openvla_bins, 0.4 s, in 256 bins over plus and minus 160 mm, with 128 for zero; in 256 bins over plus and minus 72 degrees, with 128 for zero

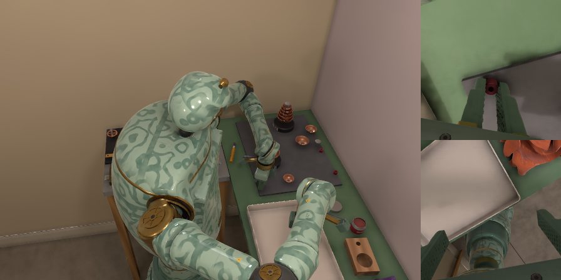R 252 283 1011, 0 72 69, -19 68 -71, 110. L 205 181 1454, 0 72 70, 35 -65 67, 15. Base. Camera 1168, 0 -72 -69

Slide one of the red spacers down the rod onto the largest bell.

128 128 128 128 128 128 255 134 90 117 128 128 128 25 128 128 128
